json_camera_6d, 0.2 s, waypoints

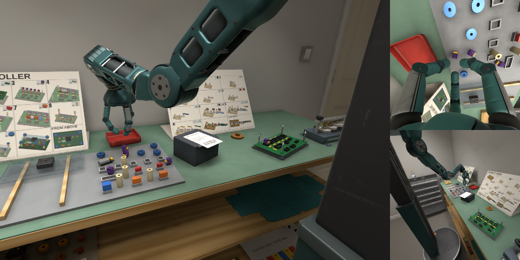R -249 0 742, -3 93 36, -29 34 -89, 24, tips 0 -20 152, 17 10 153, -17 10 152. Base. Camera 365, 3 -93 -36
{"arm": {"position": [-0.249, 0.000, 0.742], "rotation": [0.955, 0.131, -0.266, -0.295, 0.339, -0.893], "gripper": 0.024, "thumb": [0.000, -0.020, 0.152], "index": [0.017, 0.010, 0.153], "middle": [-0.017, 0.010, 0.152]}, "base": [0.000, 0.000, 0.000]}

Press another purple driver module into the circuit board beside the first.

{"arm": {"position": [-0.249, 0.001, 0.742], "rotation": [0.955, 0.131, -0.266, -0.295, 0.339, -0.893], "gripper": 0.024, "thumb": [0.000, -0.020, 0.152], "index": [0.017, 0.010, 0.152], "middle": [-0.017, 0.010, 0.152]}, "base": [0.000, 0.000, 0.000]}
